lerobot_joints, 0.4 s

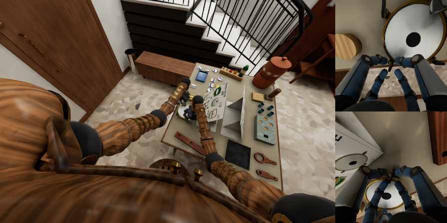R joints -7 15 -15 84 4 -98 -71, 618 -51 77, 0 0 -100, -7 100 0, 36, tips 0 -28 179, 28 0 179, 0 28 178, -28 0 179. L joints -16 36 5 51 -2 -86 46, 769 70 78, 0 0 -100, -83 -55 0, 36, tips 0 28 179, 27 0 178, 0 -28 179, -27 0 179. Torso joints 539. Base. Camera 102 19 1017, 48 15 -86, 29 -96 0
{"right_j1.pos": -7.4, "right_j2.pos": 15.0, "right_j3.pos": -15.5, "right_j4.pos": 83.6, "right_j5.pos": 3.9, "right_j6.pos": -98.0, "right_j7.pos": -71.3, "right_grip.pos": 19, "right_thumb_x.pos": 0.0, "right_thumb_y.pos": -28.0, "right_thumb_z.pos": 178.8, "right_index_x.pos": 28.1, "right_index_y.pos": 0.5, "right_index_z.pos": 179.0, "right_middle_x.pos": 0.4, "right_middle_y.pos": 27.9, "right_middle_z.pos": 178.4, "right_ring_x.pos": -27.7, "right_ring_y.pos": -0.2, "right_ring_z.pos": 178.6, "left_j1.pos": -16.1, "left_j2.pos": 35.8, "left_j3.pos": 4.6, "left_j4.pos": 51.1, "left_j5.pos": -2.5, "left_j6.pos": -86.5, "left_j7.pos": 45.9, "left_grip.pos": 18, "left_thumb_x.pos": 0.0, "left_thumb_y.pos": 27.8, "left_thumb_z.pos": 179.1, "left_index_x.pos": 27.2, "left_index_y.pos": -0.4, "left_index_z.pos": 178.3, "left_middle_x.pos": 0.0, "left_middle_y.pos": -27.7, "left_middle_z.pos": 179.1, "left_ring_x.pos": -27.4, "left_ring_y.pos": 0.2, "left_ring_z.pos": 178.7, "t1.pos": 539.4, "forward.pos": 0.0, "left.pos": 0.0, "turn_left.pos": 0.0}

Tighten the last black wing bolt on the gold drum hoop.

{"right_j1.pos": -2.6, "right_j2.pos": 15.2, "right_j3.pos": -21.8, "right_j4.pos": 83.9, "right_j5.pos": 5.5, "right_j6.pos": -97.6, "right_j7.pos": -113.9, "right_grip.pos": 19, "right_thumb_x.pos": 0.0, "right_thumb_y.pos": -27.9, "right_thumb_z.pos": 178.2, "right_index_x.pos": 28.8, "right_index_y.pos": 0.3, "right_index_z.pos": 178.2, "right_middle_x.pos": 0.3, "right_middle_y.pos": 27.7, "right_middle_z.pos": 178.4, "right_ring_x.pos": -27.3, "right_ring_y.pos": -0.1, "right_ring_z.pos": 178.6, "left_j1.pos": -20.1, "left_j2.pos": 35.9, "left_j3.pos": 12.7, "left_j4.pos": 51.6, "left_j5.pos": -7.4, "left_j6.pos": -86.3, "left_j7.pos": 87.6, "left_grip.pos": 18, "left_thumb_x.pos": 0.0, "left_thumb_y.pos": 27.7, "left_thumb_z.pos": 179.2, "left_index_x.pos": 26.9, "left_index_y.pos": -0.5, "left_index_z.pos": 178.4, "left_middle_x.pos": 0.7, "left_middle_y.pos": -28.3, "left_middle_z.pos": 178.4, "left_ring_x.pos": -27.2, "left_ring_y.pos": 0.7, "left_ring_z.pos": 178.7, "t1.pos": 539.4, "forward.pos": 0.0, "left.pos": -0.1, "turn_left.pos": 0.0}
